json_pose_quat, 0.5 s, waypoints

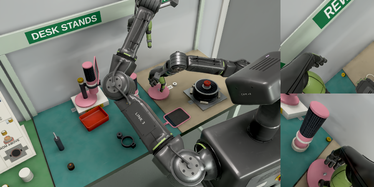R 529 74 860, -2 0 -100, 94 33 -2, 39, tips 15 20 125, 21 74 126, 4 74 125, -12 75 122, -28 76 109. L 579 115 1113, 0 0 -100, -100 0 0, 96, tips 15 12 123, 21 -106 124, 4 -106 125, -13 -107 122, -28 -104 102. Base. Camera -218 433 1647, 67 -24 -71, -38 -92 -4
{"right": {"position": [0.529, 0.074, 0.860], "rotation": [0.007, -0.579, -0.815, 0.006], "gripper": 0.039, "thumb": [0.015, 0.020, 0.125], "index": [0.021, 0.074, 0.126], "middle": [0.004, 0.074, 0.125], "ring": [-0.012, 0.075, 0.122], "little": [-0.028, 0.076, 0.109]}, "left": {"position": [0.579, 0.115, 1.113], "rotation": [0.001, 0.707, -0.707, -0.001], "gripper": 0.096, "thumb": [0.015, 0.012, 0.123], "index": [0.021, -0.106, 0.124], "middle": [0.004, -0.106, 0.125], "ring": [-0.013, -0.107, 0.122], "little": [-0.028, -0.104, 0.102]}, "base": [0.000, 0.000, 0.000]}

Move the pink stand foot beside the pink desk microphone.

{"right": {"position": [0.538, 0.063, 0.860], "rotation": [0.007, -0.579, -0.816, 0.006], "gripper": 0.040, "thumb": [0.015, 0.019, 0.125], "index": [0.021, 0.075, 0.125], "middle": [0.004, 0.075, 0.125]}}
